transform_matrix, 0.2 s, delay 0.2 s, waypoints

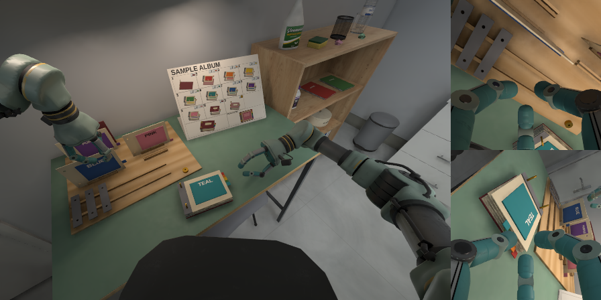R 479 -37 76, -40 85 -33, 67 52 53, 22, tips 0 -19 147, 16 9 147, -16 9 147. L 434 398 160, 5 1 -100, 97 24 5, 22, tips 0 19 147, 16 -9 147, -17 -10 147. Base. Camera 106 6 558, 68 4 -73, 5 -100 0
right matrix: -0.622 0.672 -0.401 0.479 0.012 0.520 0.854 -0.037 0.783 0.527 -0.331 0.076; gripper: 0.022; thumb: 0.000 -0.019 0.147; index: 0.016 0.009 0.147; middle: -0.016 0.009 0.147
left matrix: -0.240 0.969 0.051 0.434 0.971 0.240 0.009 0.398 -0.004 0.052 -0.999 0.160; gripper: 0.022; thumb: 0.000 0.019 0.147; index: 0.016 -0.009 0.147; middle: -0.017 -0.010 0.147
base: 0.000 0.000 0.000

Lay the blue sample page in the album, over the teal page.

right matrix: -0.622 0.672 -0.401 0.479 0.012 0.520 0.854 -0.036 0.783 0.526 -0.332 0.076; thumb: 0.000 -0.020 0.147; index: 0.016 0.010 0.147
left matrix: -0.514 0.856 0.052 0.443 0.858 0.513 0.033 0.448 0.001 0.062 -0.998 0.166; index: 0.016 -0.010 0.146
base: 0.000 0.000 -0.001
